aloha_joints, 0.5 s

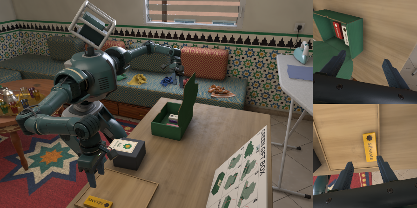R joints 87 80 -74 76 -94 103 -11, 414 -571 124, 0 0 -100, 13 -99 0, 51. L joints 97 77 -91 114 113 -59 25, 454 243 143, 30 -57 -76, 22 82 -53, 80. Torso joints 288. Base. Camera 837 -1051 725, -34 82 -47, 93 37 -2
[1.696, 1.338, -1.586, 1.982, 1.969, -1.027, 0.442, 0.73, 1.526, 1.393, -1.289, 1.329, -1.632, 1.800, -0.201, 0.46, 0.288, 0.000, 0.000, 0.000]

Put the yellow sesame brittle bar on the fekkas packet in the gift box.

[1.690, 1.338, -1.581, 1.982, 1.966, -1.027, 0.442, 0.73, 1.551, 1.385, -1.315, 1.247, -1.646, 1.789, -0.159, 0.46, 0.289, 0.000, 0.000, 0.000]
